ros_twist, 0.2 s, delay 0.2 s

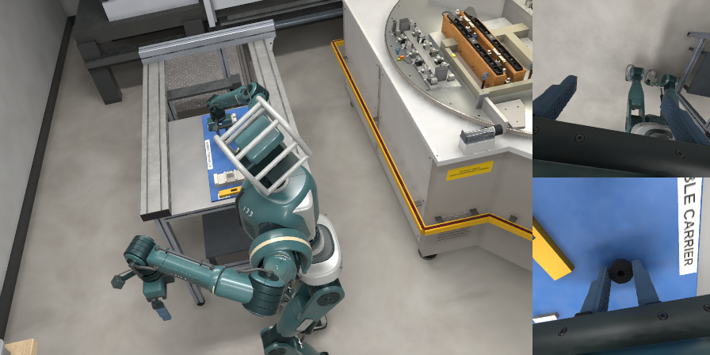R 209 -728 28, -1 0 -100, 100 2 -1, 29. L 366 317 447, 0 0 -100, 0 -100 0, 110. Base. Camera 41 1008 1560, 0 -68 -73, -98 14 -14

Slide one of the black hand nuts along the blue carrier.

right_twist: {linear: {x: 0.000, y: 0.000, z: 0.003}, angular: {x: 0.00, y: 0.00, z: 0.00}}
right_gripper: {position: 0.039}
left_twist: {linear: {x: 0.000, y: 0.000, z: 0.000}, angular: {x: 0.00, y: 0.00, z: 0.00}}
left_gripper: {position: 0.110}
cmd_vel: {linear: {x: 0.000, y: 0.000}, angular: {z: 0.00}}
